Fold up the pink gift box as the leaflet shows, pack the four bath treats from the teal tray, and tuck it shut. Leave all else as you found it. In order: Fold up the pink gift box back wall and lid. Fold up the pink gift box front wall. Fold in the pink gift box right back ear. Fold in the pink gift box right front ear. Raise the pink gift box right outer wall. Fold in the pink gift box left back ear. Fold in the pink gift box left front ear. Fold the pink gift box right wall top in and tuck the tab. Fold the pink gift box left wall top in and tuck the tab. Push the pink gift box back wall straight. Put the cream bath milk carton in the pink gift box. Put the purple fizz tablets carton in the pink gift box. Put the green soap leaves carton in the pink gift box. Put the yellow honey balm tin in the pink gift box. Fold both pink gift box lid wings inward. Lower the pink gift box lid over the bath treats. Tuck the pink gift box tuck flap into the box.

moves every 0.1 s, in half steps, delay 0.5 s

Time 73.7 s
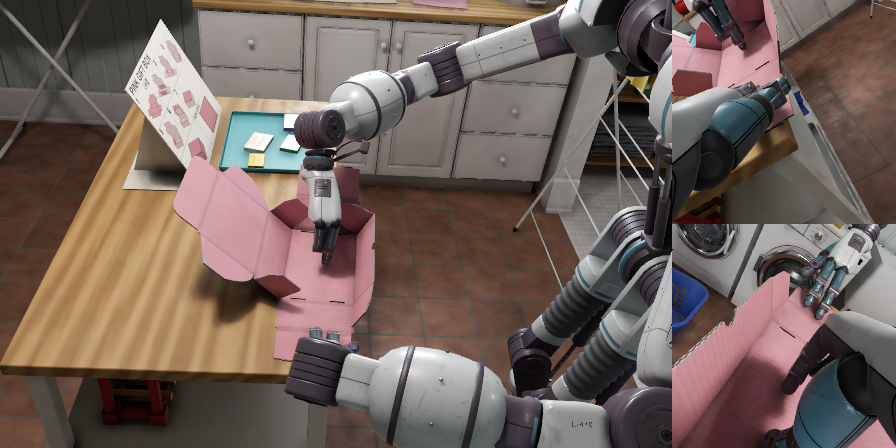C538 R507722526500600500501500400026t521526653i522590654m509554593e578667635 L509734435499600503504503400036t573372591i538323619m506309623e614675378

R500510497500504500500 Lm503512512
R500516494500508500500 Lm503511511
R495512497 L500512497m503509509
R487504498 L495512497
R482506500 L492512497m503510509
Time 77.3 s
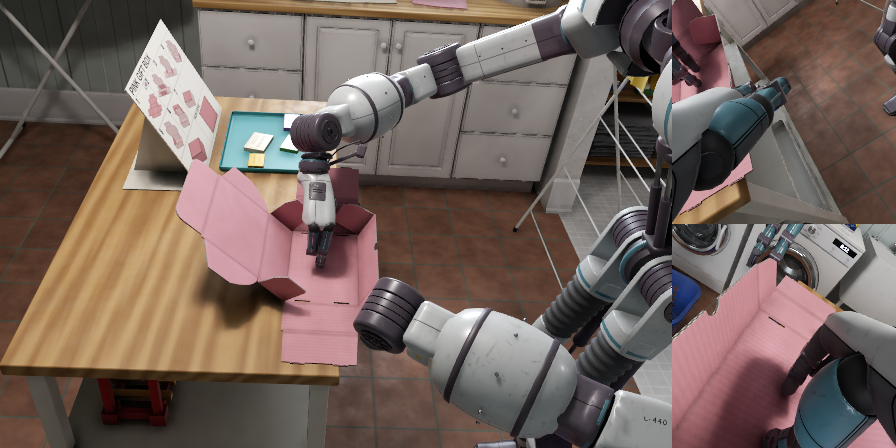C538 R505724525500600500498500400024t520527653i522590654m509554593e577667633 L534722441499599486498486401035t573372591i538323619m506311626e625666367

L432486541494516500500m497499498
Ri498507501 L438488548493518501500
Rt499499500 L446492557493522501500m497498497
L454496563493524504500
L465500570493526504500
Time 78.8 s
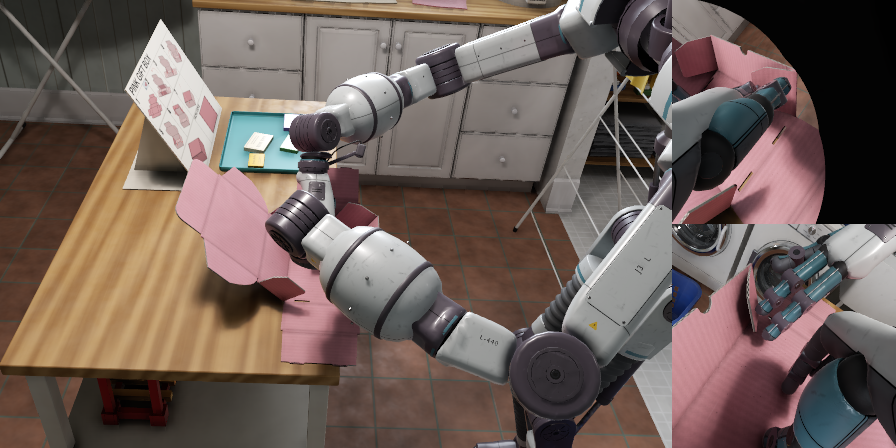C538 R504724525500600499498499400024t521528653i522591655m509554593e577667633 L506719470491598480462478410035t573372591i538323619m506310625e587674397

L522510425518468493500
L521506448515470487500
Rt498497501 L521502469512470484500
L519498486510470481500
L518494493510470481500
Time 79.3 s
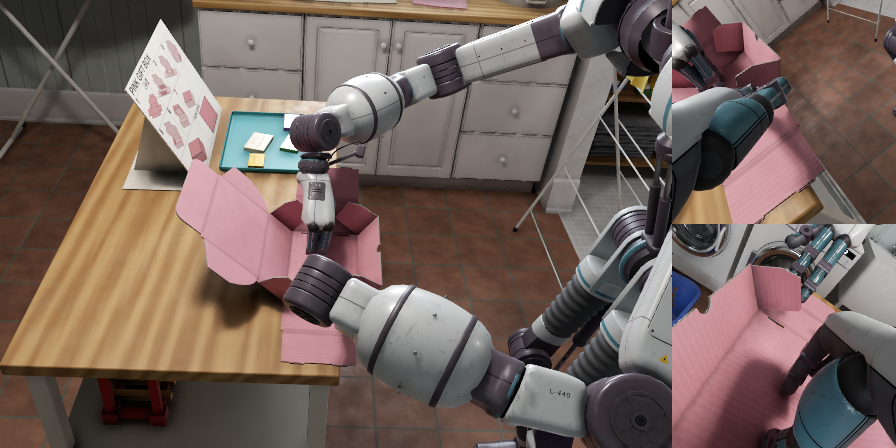C538 R504724525500600499498499400025t521527653i522590655m509554593e577668633 L513719446500600495491495401035t573372591i538323620m506311626e607672380

L517492498510470481500
L517492501510470481500
Rt498496501i498508500 L515488503511470480500
L512486505511470480500
L510488512511470480500
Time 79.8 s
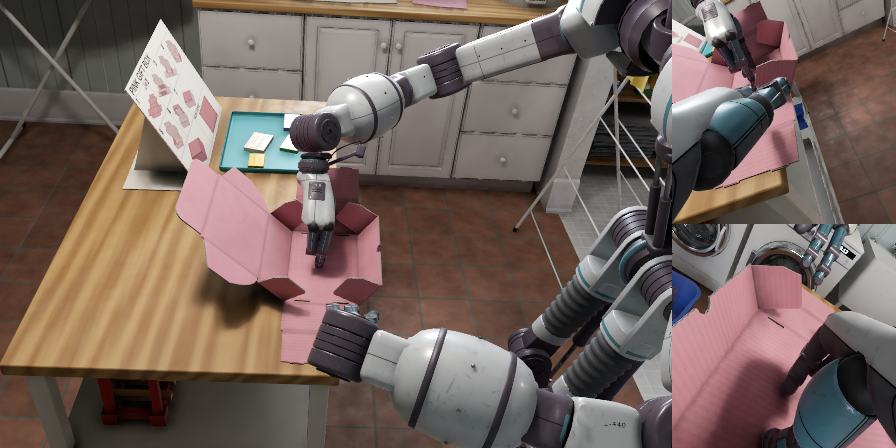C538 R504724525500600499498499400025t521527653i522590655m509554593e577667633 L520718439513599509520506402035t573372591i538323620m506311626e619671373

L504490517513472478500e518498493
Rt498495500 L495494525516474478500
L484496530519474479500
Ri498507501 L473502536521476479500
Ri498507501 L465506539523478480500
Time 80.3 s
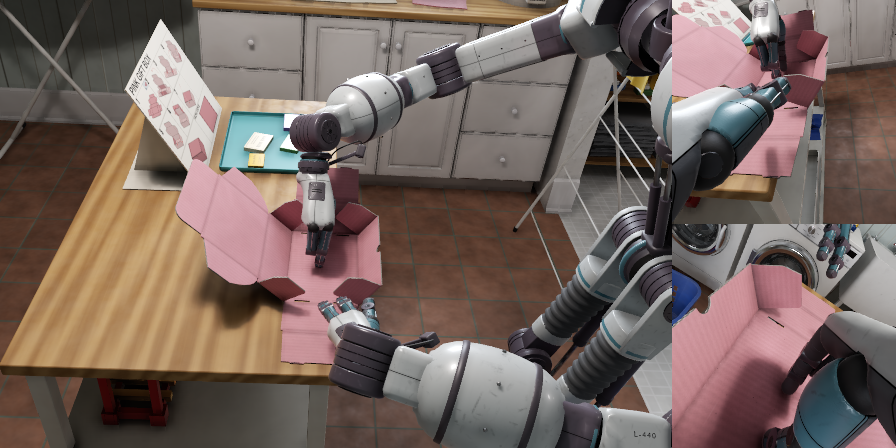C538 R504724525500600500498500400025t522527654i522590655m509554593e577667633 L525714441526593524548509413035t573372591i538323620m506311626e626670370

L459510538525480481500
L454510535525480481500
L449510533524478482500
Rt498495501 L447510530524478482500
L447512527525480481500
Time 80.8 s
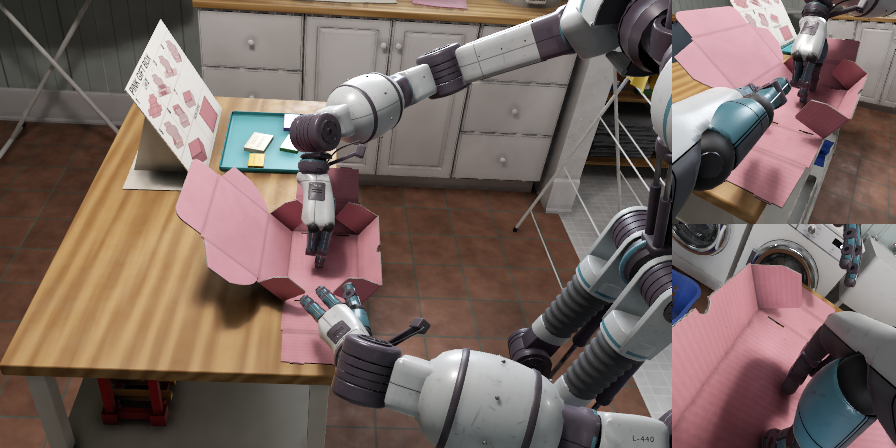C538 R504724525500600499498499400025t522526653i522590655m509554593e577667633 L522712450536581547568512428035t573372591i538323620m506311626e625675374

L446514523525480481500
L442514519524478482500
L441516514524478482500
Ri498507501 L441518511523478480500
L443518510521480482500
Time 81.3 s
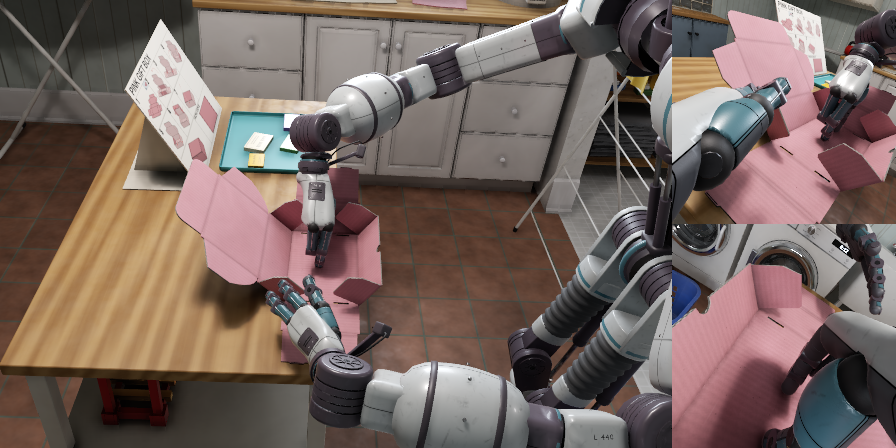C538 R504724525500600499498499400025t522527653i522590655m509554593e577667633 L509713460537560571583513445035t573372591i538323620m506311626e619685386

L463512506515488490500
Ri498507501 L486508502
hold
hold
hold
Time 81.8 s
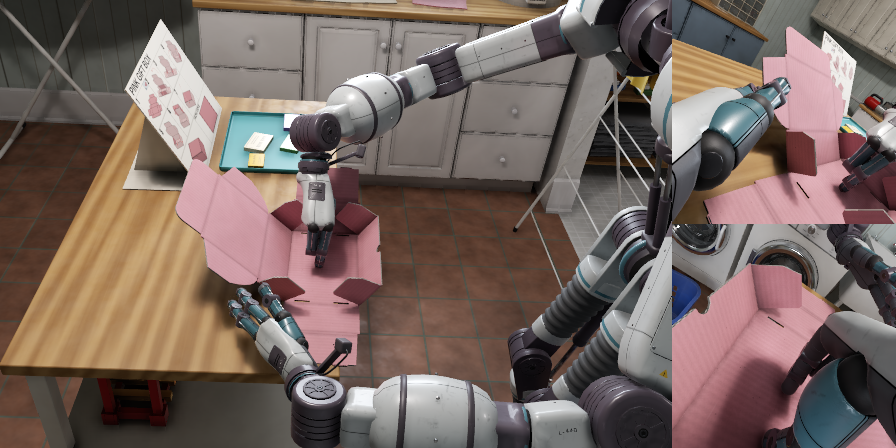C538 R504724525500600499498499400025t522526653i522590655m509554593e577667633 L494715464531535588593507465035t573372591i538323620m506311626e613692398

hold
hold
Ri498507500 L497506500
Rt497494500
hold
hold
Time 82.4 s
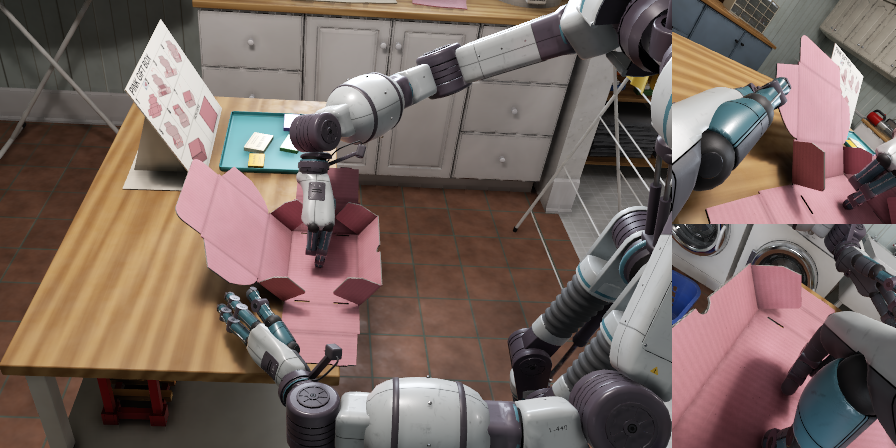C538 R504724525500600499498499400025t522526653i522590655m509554593e577667633 L492715464530533590594507466035t573372591i538323620m506311626e612693400

hold
L505506485490510506500
L513510470479520513500
L514508461476524515500e478464469
L514508464478526514500e475466471
Ri498507501 L511506464476526515500e476468476
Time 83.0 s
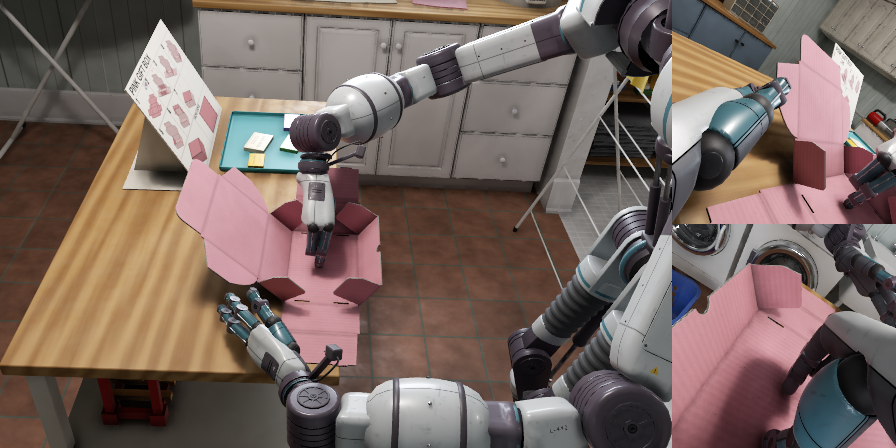C538 R504724525500600499498499400026t521526653i522590654m509554593e577667633 L493716464529533590594507466035t573372591i538323620m506311626e612693400

Rt497495501 L512506465476526515500e478470477
L510500465478526517500e479468479
L508500467478526517500
L507500468476526515500
L506498471476526515500
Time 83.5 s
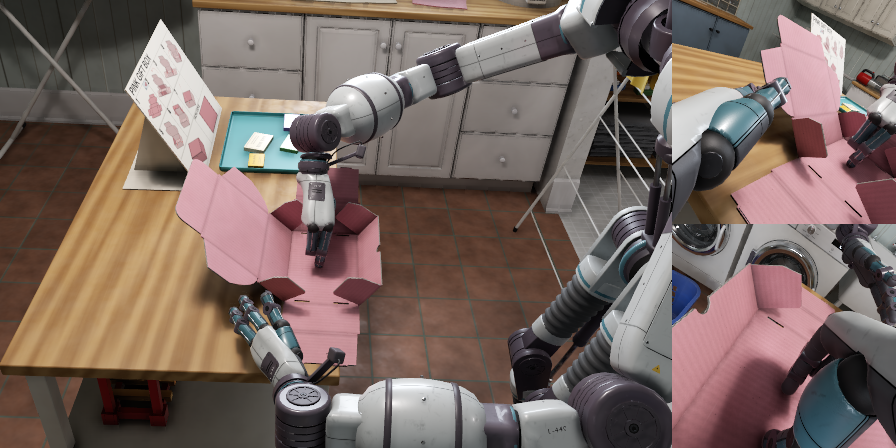C538 R504724525500600499497499400026t521526653i522590654m509554593e577668633 L498718455541554574584511446035t573372591i538323620m506311626e608685393

Ri498507501 L506496471478524514500
L504494470478524514500
L500494476478526517500
L497494481478526517500
Rt497495501 L489500491480526517500
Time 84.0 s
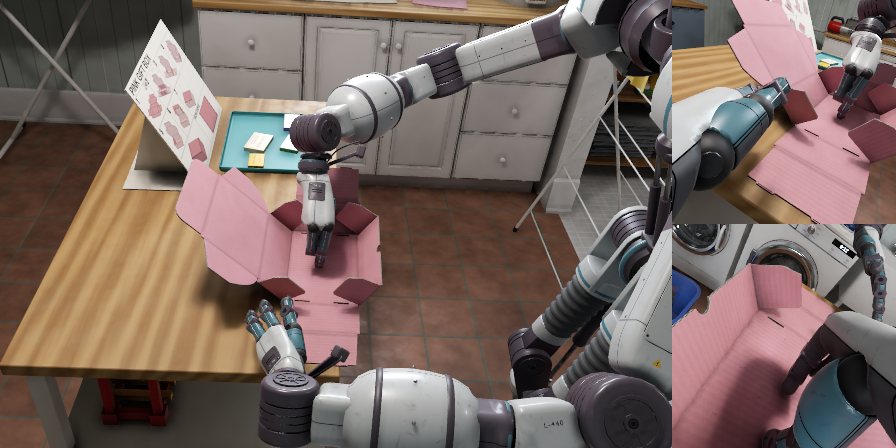C538 R504724525500600499498499400026t521526653i522590654m509554593e577667633 L501718445545574550567509426035t573372591i538323620m506311626e603677387

L482502497482526519500
L473506505486526520500
L466508513487528522500
L463510519487528522500
L462508520487526522500
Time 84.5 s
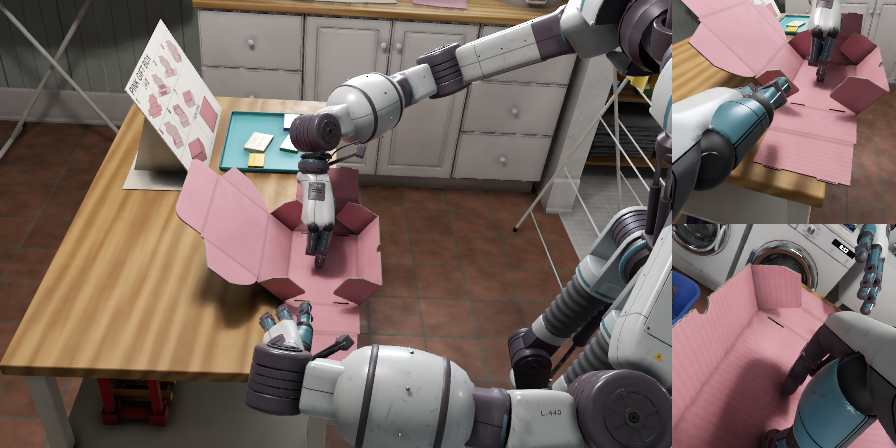C538 R504724525500600499498499400025t521526653i522590655m509554593e577667633 L502717438540589523547502412035t573372591i538323620m506311626e599671384

L463506521487526522500
L464506523487528522500
L463504524487528522500
Rt497494500 L465502530487526522500
L476498539490522519500
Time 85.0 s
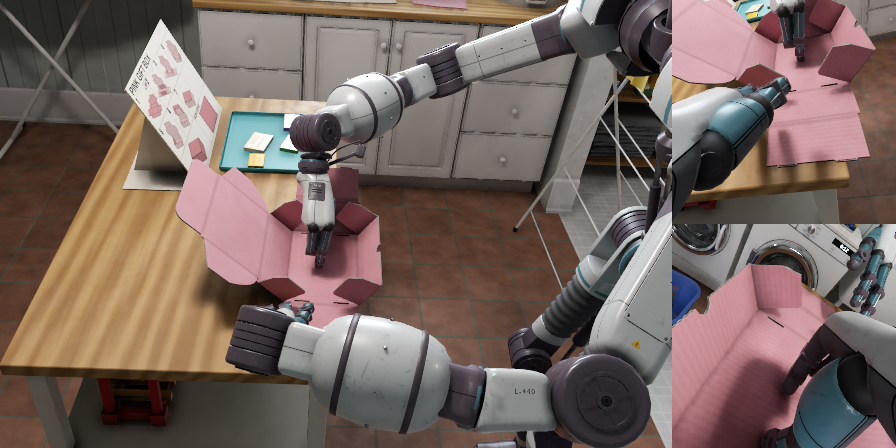C538 R504724525500600500498500400025t521527653i522590655m509554593e577667633 L493719441524597503524497403035t573372591i538323620m506311626e590669389

L492496549493518514500
L507494560497510508500
L516494568
L519502571500496500500m501500500e499512511
L513512573
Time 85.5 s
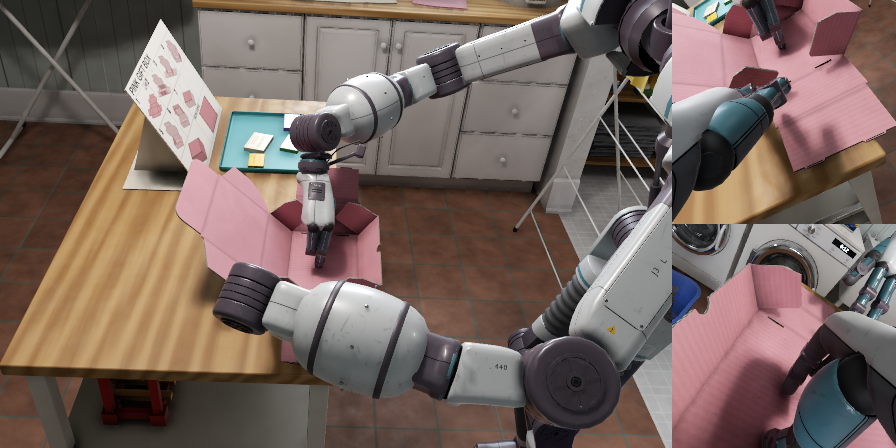C538 R504724525500600499498499400025t521526653i522590655m509554593e577667633 L485719448504599488501488401035t573372591i538323620m506311626e584668394

L495528568502496499500
L479534550m499499500
L482512489500500500500
L493484437500504500500m498500500
R498530501503500500500t497494501 L497480439500504500500m499499499
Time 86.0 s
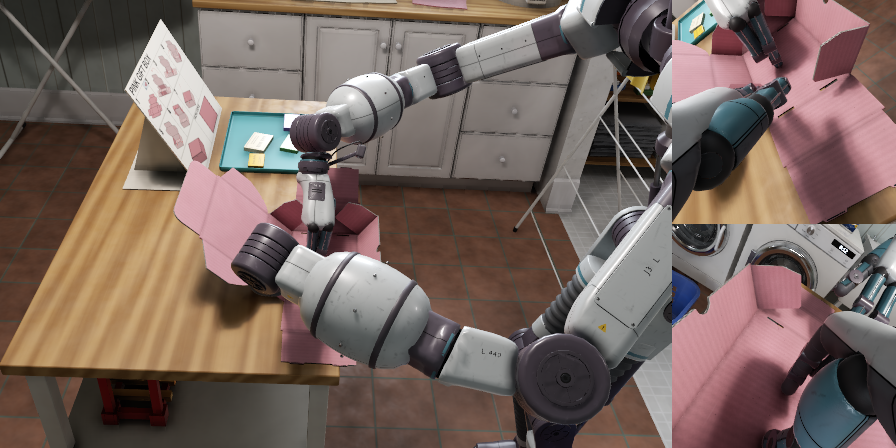C538 R504724525500600499497499400026t521526653i522589655m509554593e577667633 L489718465499599486499486401034t573372591i538323620m507312627e583671398

Lm499498498
L497504500m499500499
Lm499499498
Rt497495501i498508501 L496504501
Rt497495501 Lm500501501
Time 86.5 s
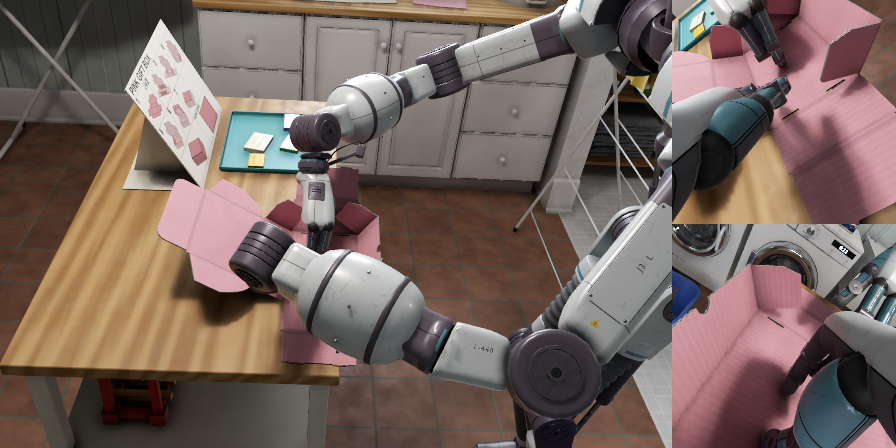C538 R504724524500600499498499400026t521526653i522589655m509554593e577667633 L487718462499599487498487401035t573372591i538323620m506310626e582670398

hold
L500502476
Ri498508501 L509496434m500501502
L517494403500498497500
Rt497494500 L524496397503494495500m501500500
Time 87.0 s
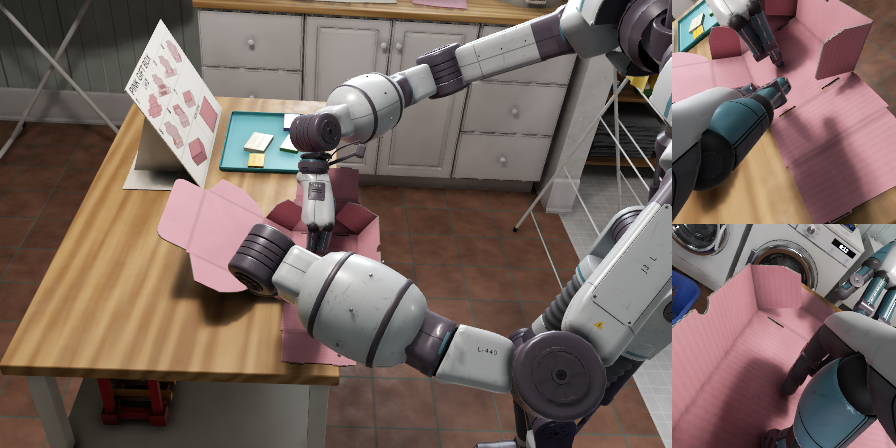C538 R504724525500600499497499400025t521526654i522589655m509554593e577667633 L487718462499599486498486401036t573372591i538323620m506309623e582670398

L527500418508488491500
L526504451511480485500
L526508478511476482500
Ri498509500 L523508490513476481500
L522506492513476481500
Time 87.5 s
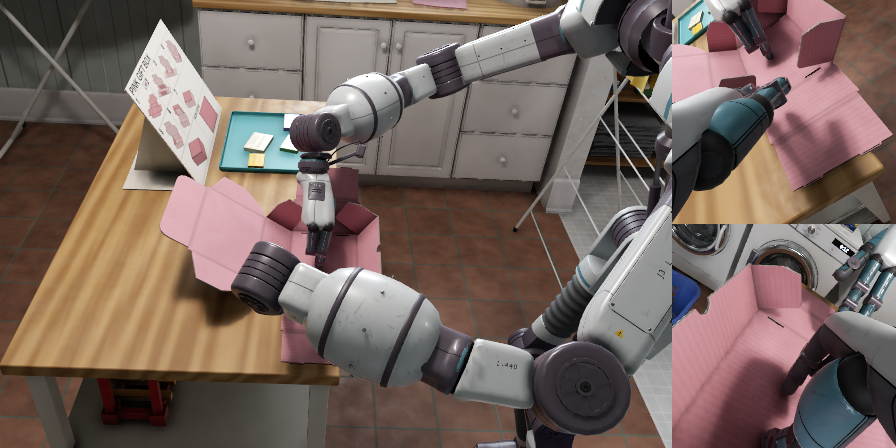C538 R504724525500600499498499400025t521526654i522589655m509554593e577667633 L491717445501599487499487401035t573372591i538323620m506311626e590667388

L523504493514476483500
L524502497514476483500
L524502500514476483500
L521500500514476483500e530502482
L521500500514476483500
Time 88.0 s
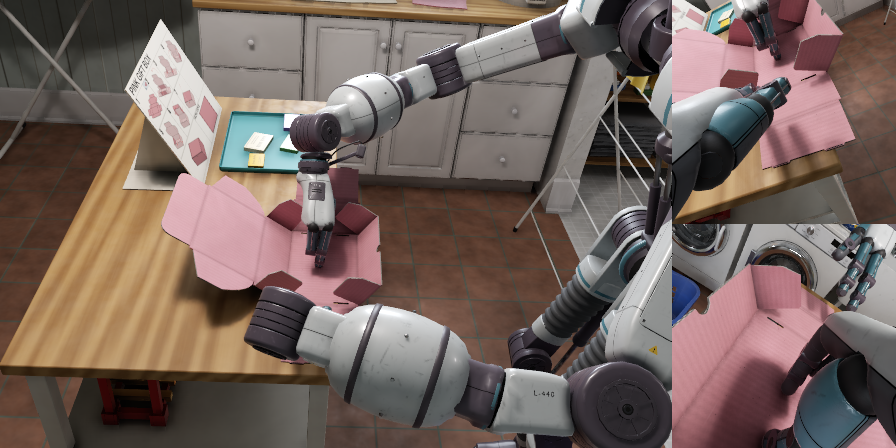C538 R504724525500600499497499400025t521526653i522590655m509554593e577667633 L500717438516599501519497402035t573372591i538323620m507310626e598668382

L522498504514476483500
L521498509514476483500
Ri498508501 L515498514514476483500
L509500519516478481500
L501502526517478483500
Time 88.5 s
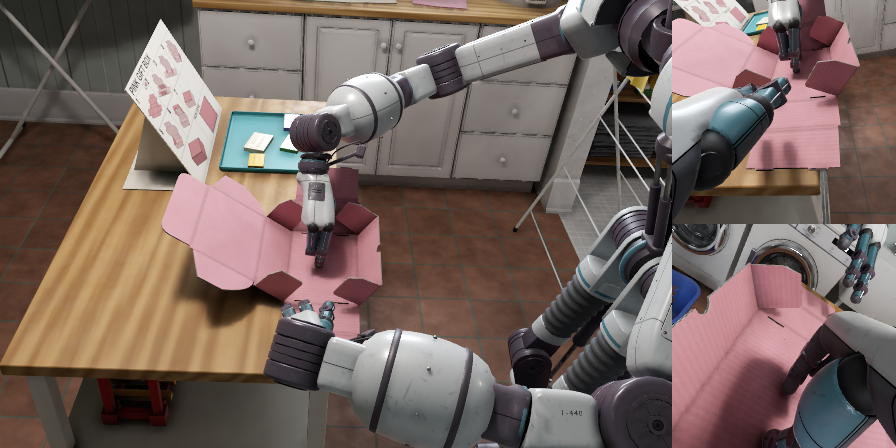C538 R504724525500600500497500400026t521526653i522590654m509554593e577667633 L507716439529594518540505409035t573372591i538323620m507310626e606670378

L495504531520478483500
L489506533520480483500
L483508536520480483500
Rt497495501i498508502 L476508537521480484500
L472506535521480484500
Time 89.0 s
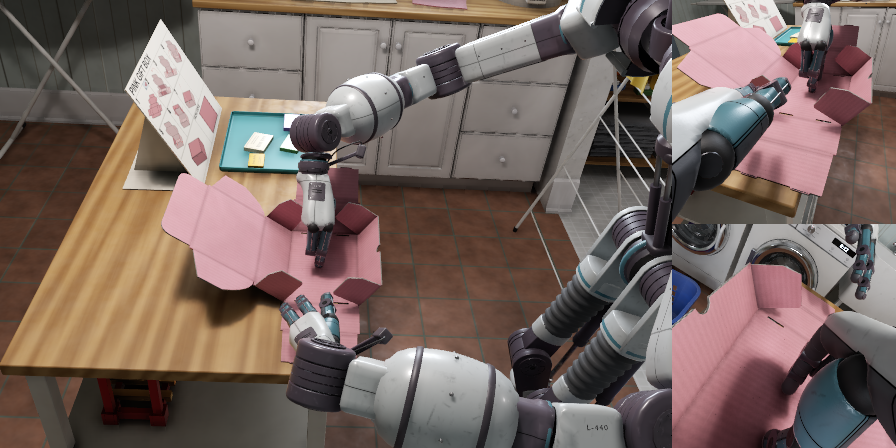C538 R504724525500600500497500400026t521526653i522590654m509554593e577667633 L512714444538584538560509421035t573372591i538323620m507310626e613673377

L471508533521482484500
Rt498496500 L470510529521482484500
L467510526521480484500
Ri498509500 L466510522520480483500
L465510520520480483500
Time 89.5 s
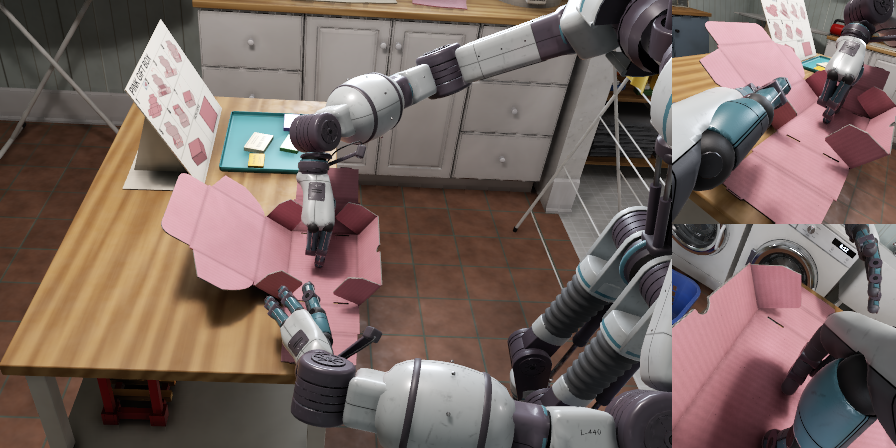C538 R504724524500600499497499400026t521526653i522589655m509554593e577668633 L508714454540569560575512436035t573372591i538323620m507310626e614680383

L462510517521480484500
L462512514521480484500
L462514512521480484500
L468512506515484487500
L483510504
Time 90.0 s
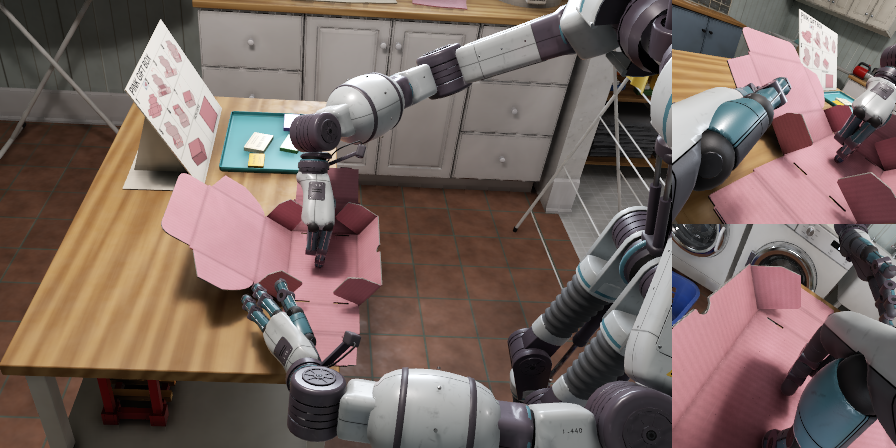C538 R504724525500600499498499400026t521526653i522590655m509554593e577668633 L500715462537549579587511452035t573372591i538323620m507310626e613687391

Rt498497500
hold
hold
Rt498497501 Lt504502501i499500500
Lt526523511i497504504m499504503
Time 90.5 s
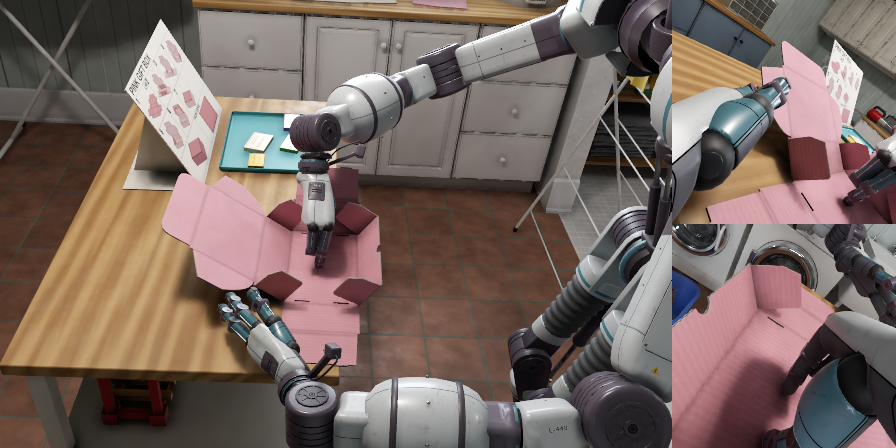C538 R504724525500600499498499400026t521526653i522590655m509554593e577668633 L492716465530533590594506466035t573372591i538323620m507310626e612692398

Lt535563530i495511507m499513506
Lt513603546i494513508m499523506
Lt462625540i495508505m500522502
Ri499508500 Lt418613513i497507503m500511498
Lt428569496m500505498
Lt458531488m500503499
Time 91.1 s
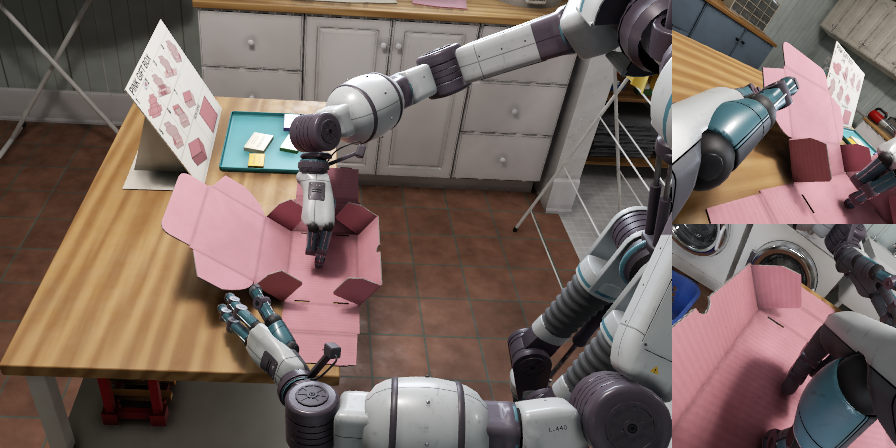C538 R504724525500600499498499400026t521526653i522590655m509554593e577667633 L492716465530533589594507466052t596394603i535328624m506316630e612692398

Lt486514490m500503500
Lt498508493
Ri498507501 Lt498505495
R500528503500500506500 L474510509
R501528502499500514500 L436526524e438496541
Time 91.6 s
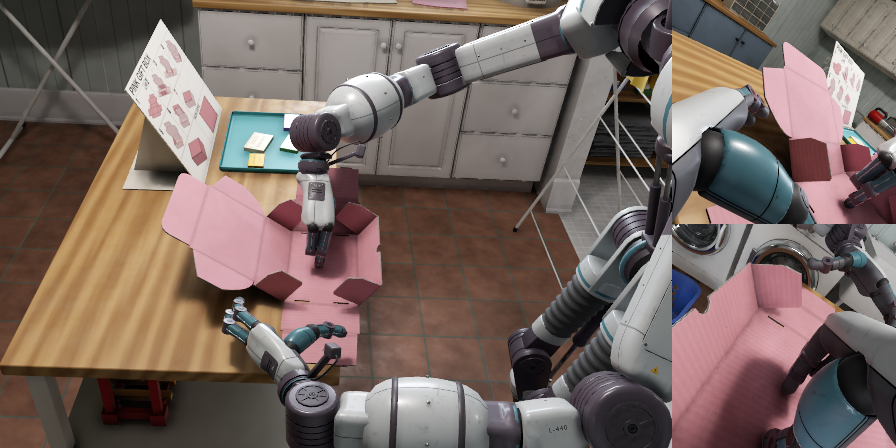C538 R504724525500600500497500400026t521527653i522591654m509554593e577667633 L492716465530533589594507466119t526537637i530340630m506338631e612692398

R498528501500500516500t499496500 L416534541e416494559
Ri499506501 L424534553e425494560
R497530503 L450528562e453500549
Ri498505502 L477516565e482508534
Rt497498501 L494510566e500514524
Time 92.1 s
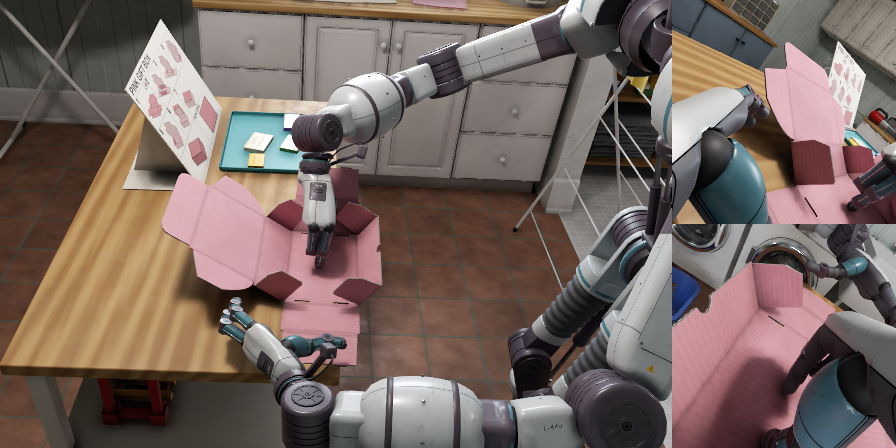C538 R504724525495600500497500400026t521526653i522591654m509554593e578668634 L487718467530533590594507466119t521545630i530341630m506340631e606691402

L500508567e506516522
L510508555e516516512
R497530503503500500500t498499500 L529506530501498502500e534518494
Ri499506500 L542504509
L547504499
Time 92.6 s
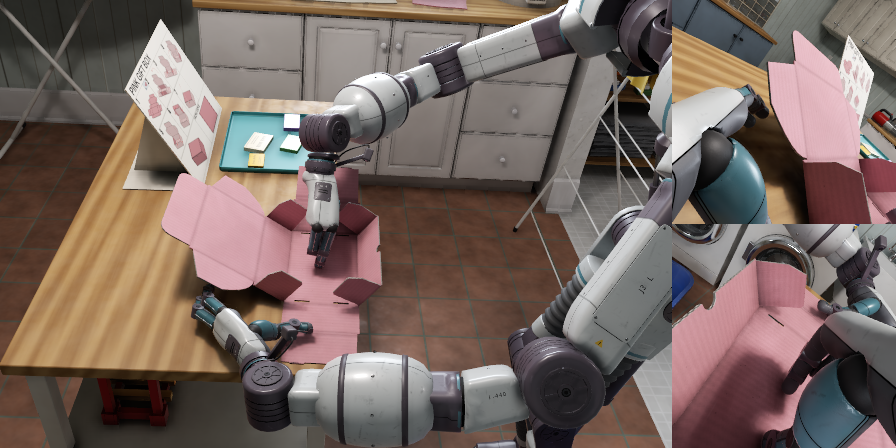C538 R504724524491600499498499400027t522525653i522590655m509554593e579668635 L476723483530533589594506466119t521545630i530341630m506340631e594692415

L546502498
Ri499505500 L547504499500498500500
L547502499
Rt498499500 L547502499
Ri499504500 L547502499503500500500
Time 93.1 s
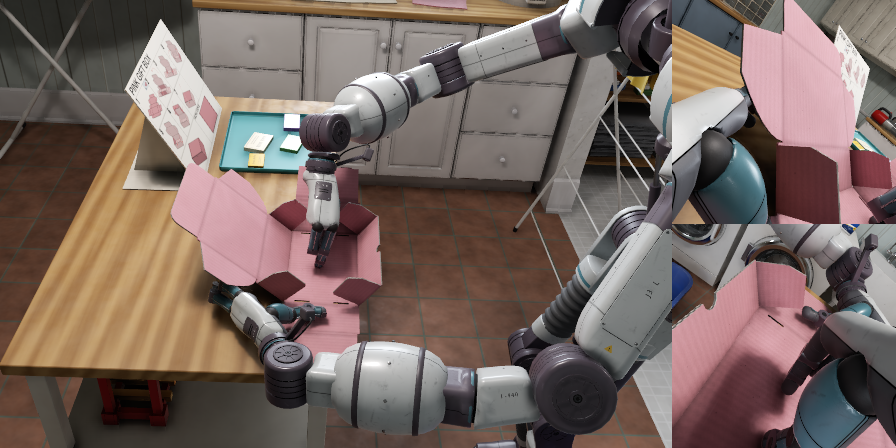C538 R504724525491600499497499400026t522526653i522590655m509554593e580668636 L485723491529533590594507467119t521545630i530341630m506340631e603696413

L547504499
L544502502502494499500
Rt498500500 L539496508502484499500e566504475
Ri499503501 L533498517503474497500
L522500523503466497500i501500501
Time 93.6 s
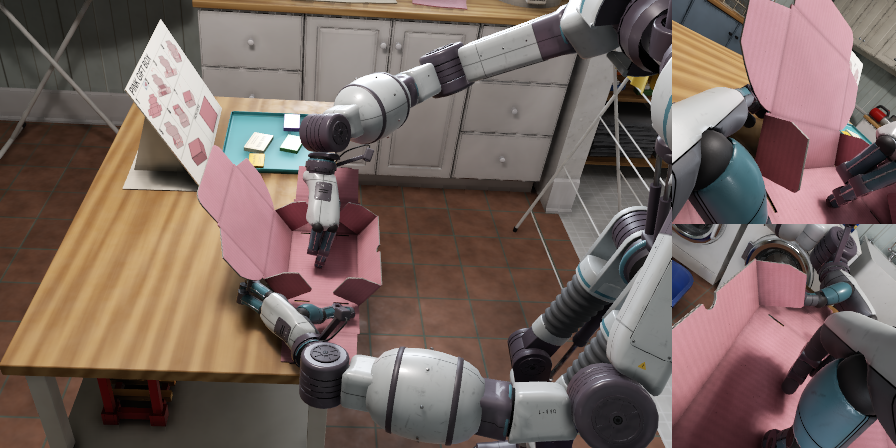C538 R504724524491600500497499400027t522526653i522591655m509554593e580668636 L498723491528534590594508468119t521545630i530340630m506340631e617699407

L511502522504472499500
Ri499503501 L502502511503486500500i500501502
L497504505i500502502
Rt498501500
Ri499503500 Lt502499500i500502501
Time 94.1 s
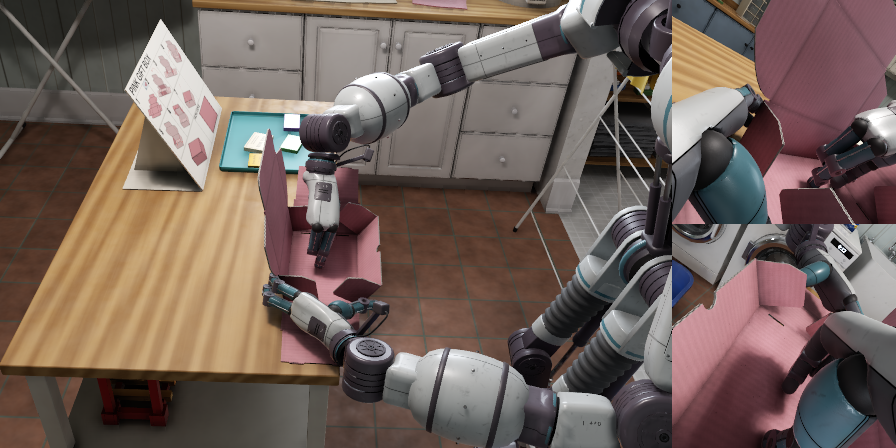C538 R504724524491600500497499400027t522525653i522591655m509554593e580668635 L508722494511532594599507486119t521545630i530339629m506340631e634701401

Rt498502500 L495504507t502496503i500503502m500504504
L495504510500496497500t501493507m500507507
Rt498502501 L495502510500494494500t501489511i500501501m500510510
Ri499502501 L496502511499492493500t502487511m500511510
Rt498503500 L495502512499492493500m500511509
Rt499504500 L492502512499494493500t503492505i500503502m500501499
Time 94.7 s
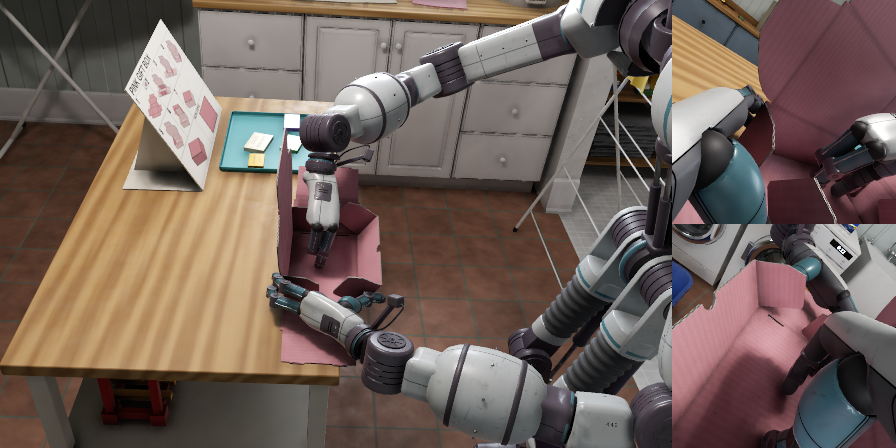C538 R504724524491600499497499400027t521525653i522590655m509554593e580668635 L508721495506531595599508491119t520545630i530340631m506340631e637702402

L494502511500496494500t503488506i499508505m500502498
L492500509500496494500t505491505i500506504m500500497
Rt500505499i499504501 L491500508499496493500t506495503i500501501m500500499
Rt500506499 L491498508499496493500t506498501i500498498
Ri499505501 L492498507499496493500i500499499
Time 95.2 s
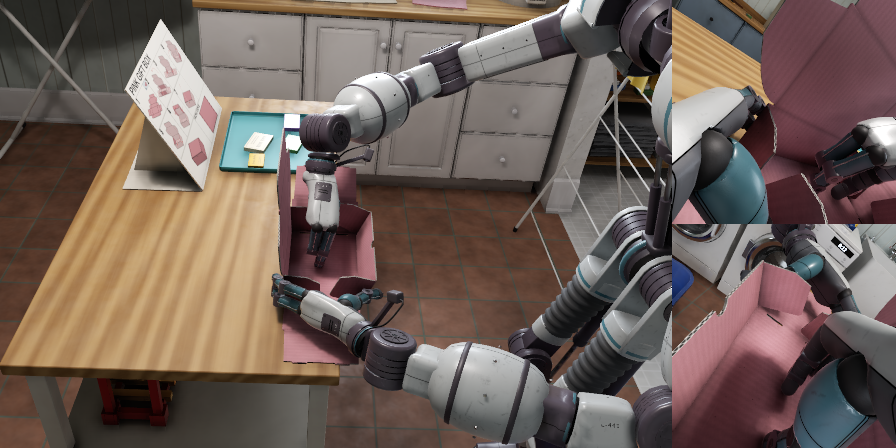C538 R504724524491600500497500400027t520524654i522589655m509554593e579667635 L508721495505531595600503494119t518539636i530341632m506350643e636700399

Rt501506499 L491498505499496493500t507499501
Rt501506499 L493498504499496493500
L491498502
Rt502506499 L492500499t507499501
Ri499505500 L492500499i499501501
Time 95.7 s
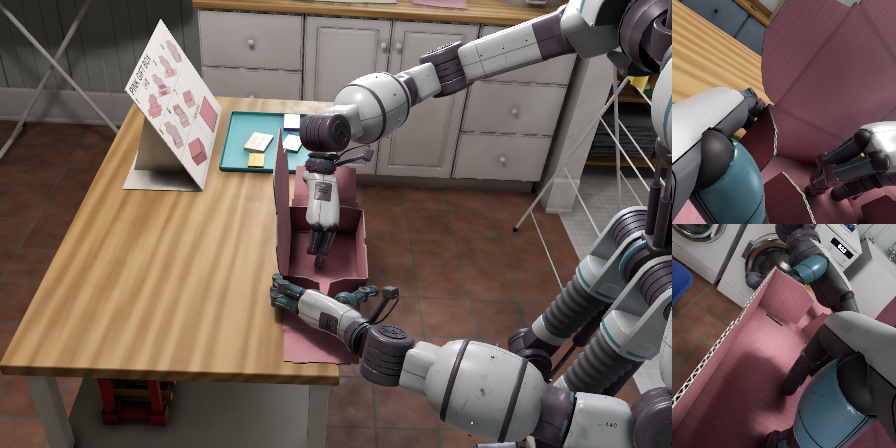C538 R504724525491600500497499400026t520525654i522589655m509554593e580668636 L507720495506531595600499494119t516536637i530344634m506350640e635698397

L492502499t505499501
Rt502504500 L492502497t503498501
Rt502503500 L492502497i500501501
Li501501501
L492502499t501499502
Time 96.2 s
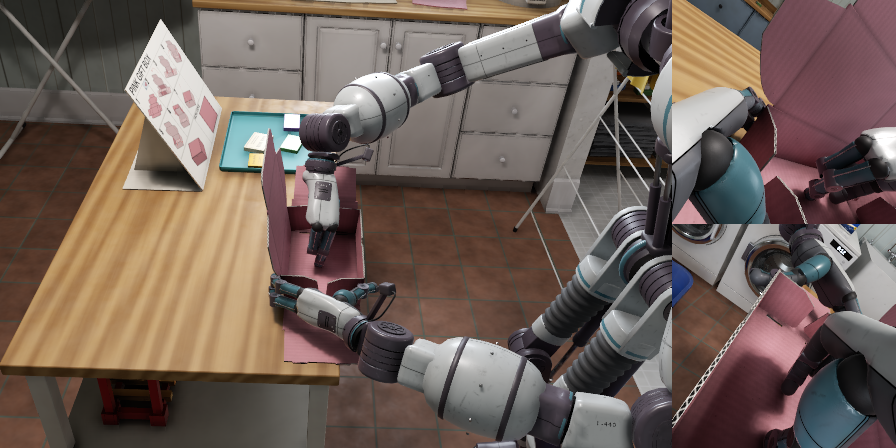C538 R504724525491600499498499400024t520527653i522589655m509554593e580668636 L507719495506531595600496494119t519536637i530345634m506350640e634697396

Rt503502500
Rt503502501i499504501 Lm500501500
L494502500t500498501
L494500500m500501501
Rt504501500 L493500501
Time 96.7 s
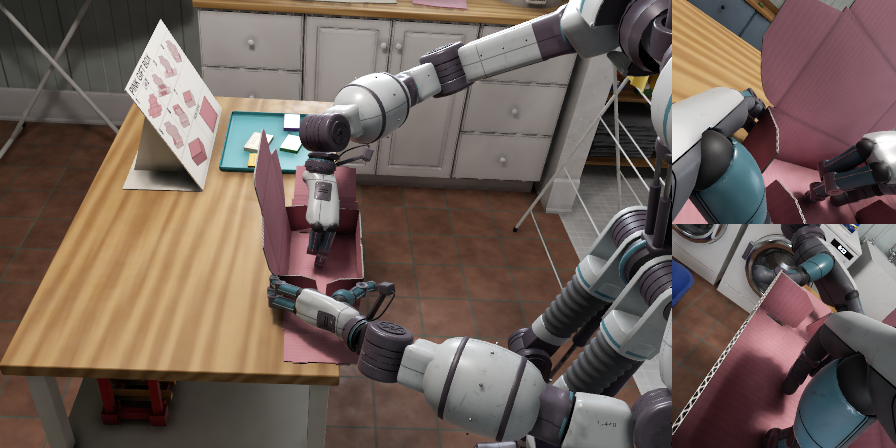C538 R504724525491600500498499400024t520528653i522590654m509554593e580668636 L506719494506531595600496495119t520536637i529345635m506350640e633697396

L494502502i501501501
R498530501 L494502505t501498502
Rt504501500
hold
Rt504500500 Li501502501
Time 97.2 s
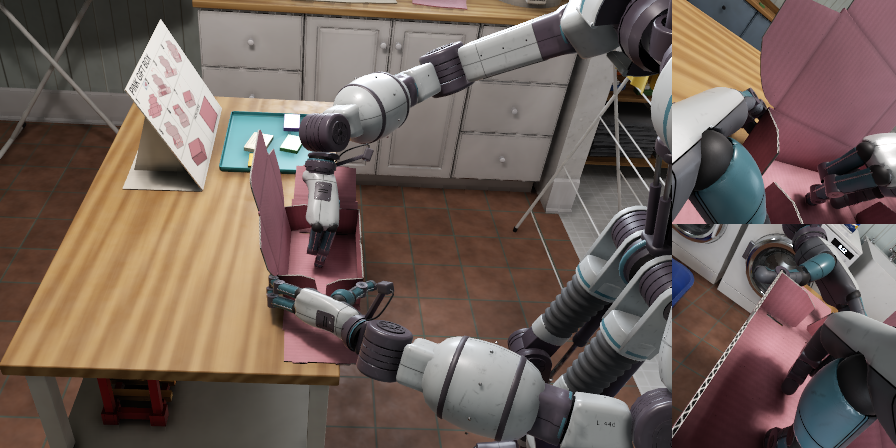C538 R504724525491600500498500400024t521528653i522590655m509554593e579667635 L505718494506531595600495495119t519537637i529346635m506350640e633697396

Ri498505501
Ri498506501
Rt504500501
L497502500
L497502497
hold
Rt505499501 L497504497
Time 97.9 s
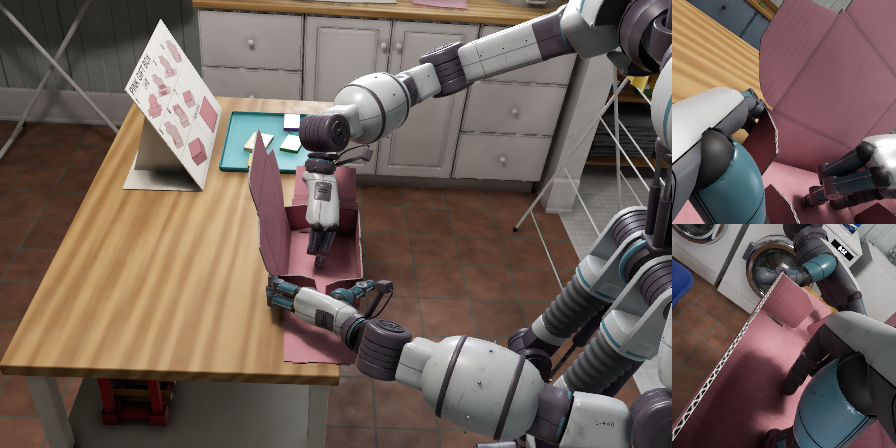C538 R504724525491600499498499400025t521527653i522589655m509554593e580668635 L505718494506531595600495496119t519537638i530347636m506351641e633697396

hold
hold
hold
Rt505498500i499506501
hold
hold
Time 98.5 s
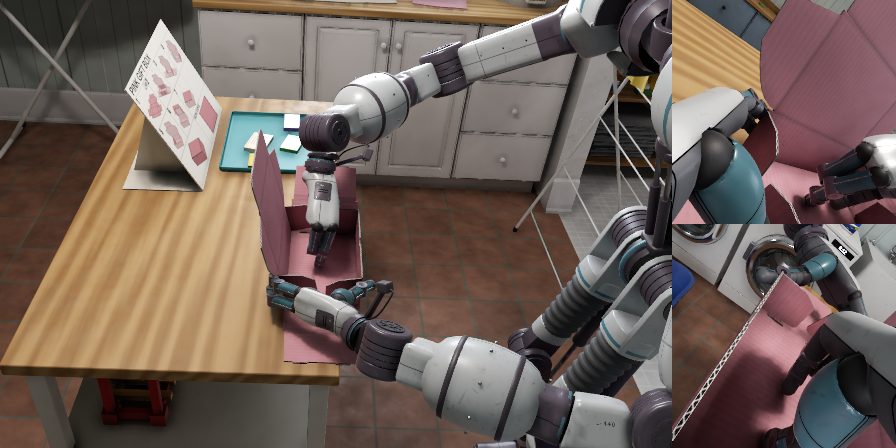C538 R504724525491600500498500400024t521527653i522589655m509554593e579667635 L505718494506531595600495495119t519536638i531347636m506351641e633697395

Ri498507501 L494502502
L494502505
Rt505498501 L494502505
L494502505
Ri498508501 L494502505
hold
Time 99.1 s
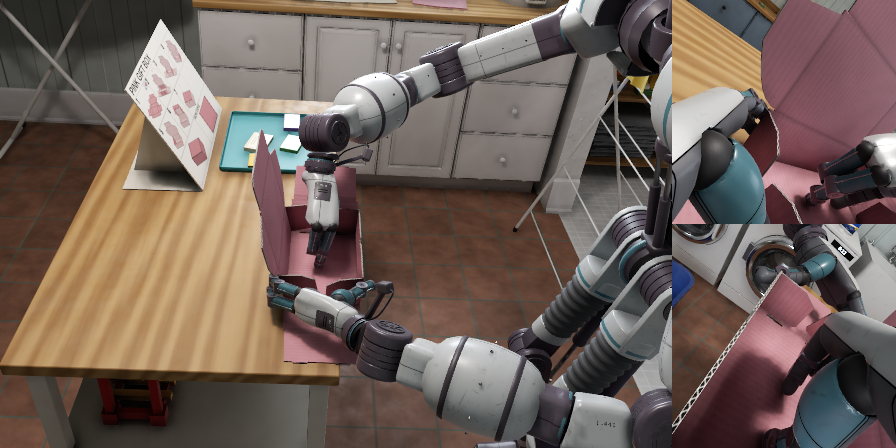C538 R504724525491600499498499400025t521527653i522589655m509554593e579668635 L505718494506531595600495495119t520536638i531347636m506351641e633697395

hold
Lt502497502
hold
Ri498509500
hold
